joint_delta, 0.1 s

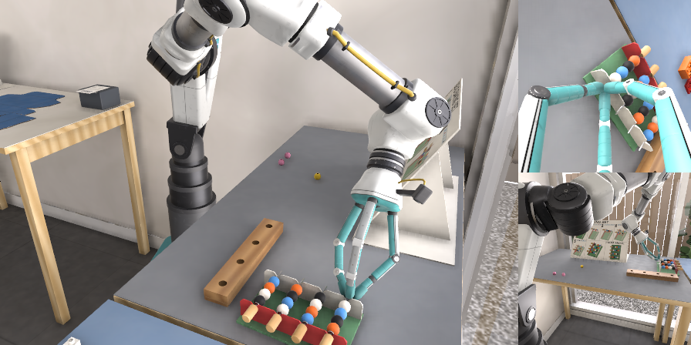R joints -37 131 10 87 -91 78 12, 480 -621 838, -22 -63 -74, -94 -6 33, 0, tips 0 -7 199, 5 3 199, -6 4 199. Torso joints 237. Base. Camera 421 -1143 1283, -15 89 -43, 99 16 0

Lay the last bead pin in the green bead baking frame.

R503504503501504504500501t500499500i501500500m499500500 B500500500
